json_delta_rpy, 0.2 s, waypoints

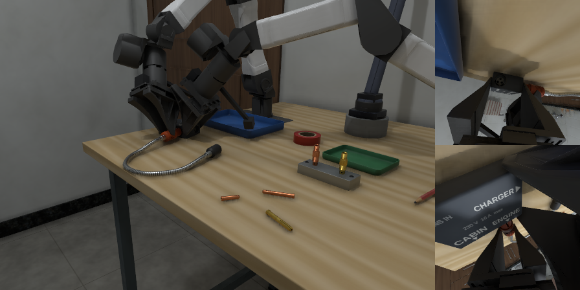R 416 -276 844, 35 49 -80, -31 86 39, 23. L 345 -270 843, 24 -64 -73, 93 37 -2, 60. Camera 807 357 1056, -62 -72 -32, -76 65 -1

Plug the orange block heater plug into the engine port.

{"right": {"position": {"x": -0.1, "y": 0.2, "z": -0.7}, "rotation": {"roll": 0.3, "pitch": 1.2, "yaw": -0.2}, "grip": 0.18}, "left": {"position": {"x": 0.2, "y": 0.1, "z": 0.0}, "grip": 0.67}}
